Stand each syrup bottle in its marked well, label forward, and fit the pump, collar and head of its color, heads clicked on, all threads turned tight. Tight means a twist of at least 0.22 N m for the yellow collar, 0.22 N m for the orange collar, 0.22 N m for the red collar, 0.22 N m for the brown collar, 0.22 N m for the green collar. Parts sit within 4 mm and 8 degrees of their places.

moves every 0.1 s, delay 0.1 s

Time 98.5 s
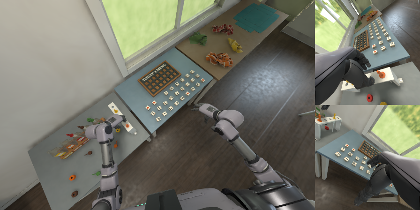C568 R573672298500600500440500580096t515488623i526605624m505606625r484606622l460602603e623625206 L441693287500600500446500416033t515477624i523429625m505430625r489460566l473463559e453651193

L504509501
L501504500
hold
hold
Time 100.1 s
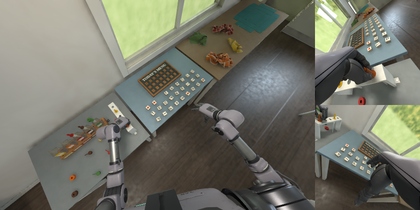C569 R573673298500600500440500580096t515488623i526605624m505606625r484606622l460602603e623625206 L442708287500600500445500416006t515464625i522441625m505446626r489460566l473463559e454651194

Lt500495498i500501499m500501498
L500499500t501489496i500503498m500502497r500500497l500499498
L500493500t502483495i500505498m500504497l500500497
L500484500t502486495i499507498r500500497
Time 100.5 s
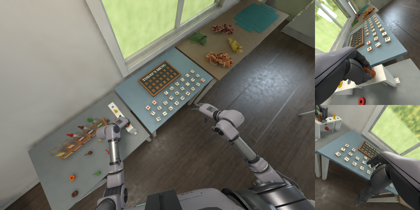C569 R573673298500600500440500580096t515488623i526605624m505606625r484606622l460602603e623625206 L442707287500600500445500416003t515461624i522440625m505447624r489460564l473462558e454651194

L500467500i499509497r500500497l500500498
L500452500t501489496i499511496r500500497l500500498
L499440500r500500497l500500498
L500434500r500500497l500500498
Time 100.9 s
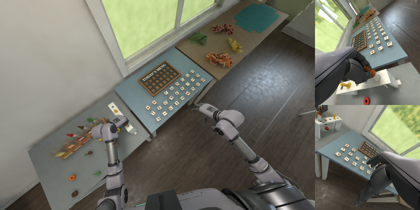C569 R573673298500600500440500580096t515488623i526605624m505606625r484606622l460602603e623625206 L442690287500600500446500416000t515460623i522440625m505449624r489460560l473462555e455651194

L500435501
L498440500500498499500m500501500r500499497l500499498
L485451497500487499500
L471466494500474499500
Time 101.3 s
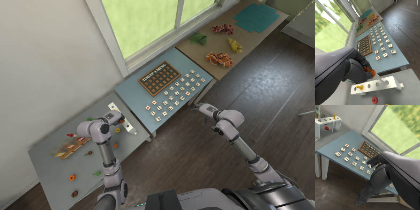C568 R573672298500600500440500580096t515488623i526605624m505606625r484606622l460602603e623625206 L440665287500600501451501413000t515460624i522440625m505449624r488459557l473462553e452651199

L459482491500465499500r500499499l500499498
L451493489500461500500
L447500488500460500500
L447503488501460500500
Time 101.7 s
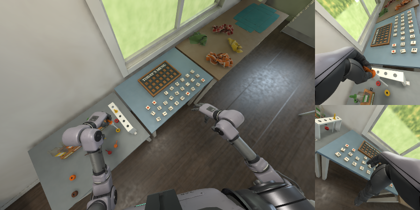C569 R573673298500600500440500580096t515488623i526605624m505606625r484606622l460602603e623625206 L421660282501600501502501400000t515460624i522440625m505449624r488458556l472461551e439649189

L448504488501460501500
L450505489501462501500
L459504491500469501500
L472503494500479501500
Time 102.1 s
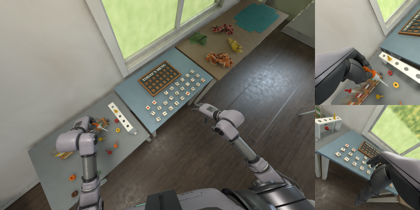C569 R573673298500600500440500580096t515488623i526605624m505606625r484606622l460602603e623625206 L401662278500600502551502414000t515460624i522440625m505449624r488458556l472461551e428646182

L487501497500489501500
L495501499
hold
hold
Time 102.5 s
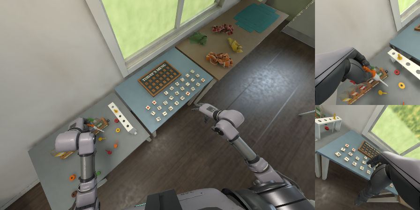C569 R573673298500600500440500580096t515488623i526605624m505606625r484606622l460602603e623625206 L398662277499600502559502419000t515460624i522440625m505449624r488458556l472461551e427646182

B500501500
B499509500
L500500500t503489496i499511496m500499500r500499500l500499500 B496523500
B492539500
